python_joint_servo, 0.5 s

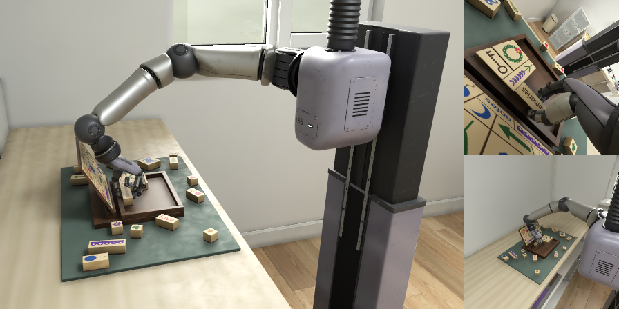R joints 97 34 48 63 -52 -88 -158, 488 -244 46, 10 -1 -99, -99 11 -10, 22, tips 12 22 104, 20 56 105, 6 56 105, -8 35 49. Torso joints 739. Base. Camera 702 812 580, -41 -84 -37, -90 43 3
arm.servo_j([1.685, 0.601, 0.834, 1.092, -0.903, -1.536, -2.763])
arm.gripper.move(0.022)
arm.move_thumb(0.012, 0.022, 0.104)
arm.move_index(0.020, 0.056, 0.105)
arm.move_middle(0.006, 0.056, 0.105)
arm.move_ring(-0.008, 0.035, 0.049)
torso.move(0.739)
base.move(0.000, 0.000, 0.000)

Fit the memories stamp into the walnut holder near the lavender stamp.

arm.servo_j([1.686, 0.602, 0.834, 1.093, -0.903, -1.536, -2.762])
arm.gripper.move(0.027)
arm.move_thumb(0.013, 0.018, 0.105)
arm.move_index(0.020, 0.059, 0.105)
arm.move_middle(0.006, 0.059, 0.106)
arm.move_ring(-0.008, 0.034, 0.050)
